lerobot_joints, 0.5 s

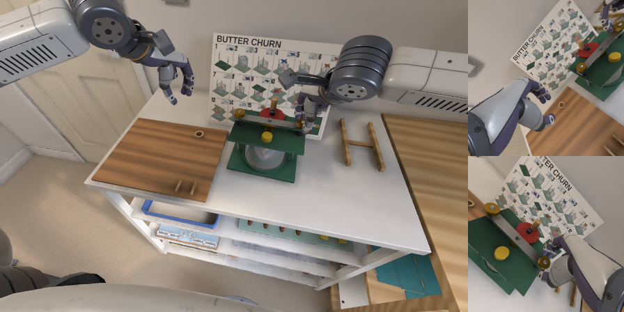R joints 104 36 -99 111 67 -71 70, 555 -75 177, -1 0 -100, 98 19 -1, 31, tips 15 24 124, 24 70 125, 6 70 125, -10 40 61, -22 40 56. L joints 102 65 -86 115 81 -70 35, 532 240 232, 0 0 -100, -95 32 0, 30, tips 15 -24 124, 24 -69 125, 6 -70 126, -10 -40 66, -21 -39 59. Torso joints 645. Base. Head 12 51. Camera 125 15 532, 62 13 -77, 21 -98 0
{"right_j1.pos": 104.4, "right_j2.pos": 36.0, "right_j3.pos": -98.9, "right_j4.pos": 110.9, "right_j5.pos": 66.6, "right_j6.pos": -70.7, "right_j7.pos": 70.0, "right_grip.pos": 32, "right_thumb_x.pos": 14.9, "right_thumb_y.pos": 24.2, "right_thumb_z.pos": 123.9, "right_index_x.pos": 23.7, "right_index_y.pos": 69.8, "right_index_z.pos": 125.2, "right_middle_x.pos": 6.4, "right_middle_y.pos": 69.9, "right_middle_z.pos": 125.0, "right_ring_x.pos": -9.6, "right_ring_y.pos": 40.4, "right_ring_z.pos": 61.5, "right_little_x.pos": -21.7, "right_little_y.pos": 39.5, "right_little_z.pos": 55.6, "left_j1.pos": 102.4, "left_j2.pos": 64.6, "left_j3.pos": -86.4, "left_j4.pos": 115.5, "left_j5.pos": 80.7, "left_j6.pos": -70.1, "left_j7.pos": 35.4, "left_grip.pos": 32, "left_thumb_x.pos": 14.9, "left_thumb_y.pos": -24.2, "left_thumb_z.pos": 124.1, "left_index_x.pos": 23.5, "left_index_y.pos": -69.5, "left_index_z.pos": 124.9, "left_middle_x.pos": 6.3, "left_middle_y.pos": -69.8, "left_middle_z.pos": 125.5, "left_ring_x.pos": -9.5, "left_ring_y.pos": -40.1, "left_ring_z.pos": 65.8, "left_little_x.pos": -21.4, "left_little_y.pos": -39.4, "left_little_z.pos": 59.2, "t1.pos": 645.2, "forward.pos": 0.0, "left.pos": 0.0, "turn_left.pos": 0.0, "pan.pos": 11.9, "tilt.pos": 50.6}

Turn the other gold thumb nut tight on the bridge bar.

{"right_j1.pos": 96.7, "right_j2.pos": 41.6, "right_j3.pos": -91.2, "right_j4.pos": 99.1, "right_j5.pos": 99.9, "right_j6.pos": -55.7, "right_j7.pos": -7.1, "right_grip.pos": 32, "right_thumb_x.pos": 15.0, "right_thumb_y.pos": 24.0, "right_thumb_z.pos": 123.9, "right_index_x.pos": 23.9, "right_index_y.pos": 69.6, "right_index_z.pos": 125.2, "right_middle_x.pos": 6.5, "right_middle_y.pos": 70.0, "right_middle_z.pos": 125.0, "right_ring_x.pos": -9.5, "right_ring_y.pos": 40.2, "right_ring_z.pos": 65.3, "right_little_x.pos": -20.7, "right_little_y.pos": 39.5, "right_little_z.pos": 59.6, "left_j1.pos": 102.3, "left_j2.pos": 64.6, "left_j3.pos": -86.5, "left_j4.pos": 115.5, "left_j5.pos": 80.6, "left_j6.pos": -70.0, "left_j7.pos": 35.4, "left_grip.pos": 32, "left_thumb_x.pos": 15.3, "left_thumb_y.pos": -24.6, "left_thumb_z.pos": 124.1, "left_index_x.pos": 23.5, "left_index_y.pos": -69.6, "left_index_z.pos": 124.9, "left_middle_x.pos": 6.3, "left_middle_y.pos": -69.7, "left_middle_z.pos": 125.3, "left_ring_x.pos": -9.5, "left_ring_y.pos": -39.8, "left_ring_z.pos": 65.3, "left_little_x.pos": -21.2, "left_little_y.pos": -39.5, "left_little_z.pos": 59.3, "t1.pos": 645.8, "forward.pos": 0.0, "left.pos": 0.0, "turn_left.pos": 0.0, "pan.pos": 11.9, "tilt.pos": 50.6}
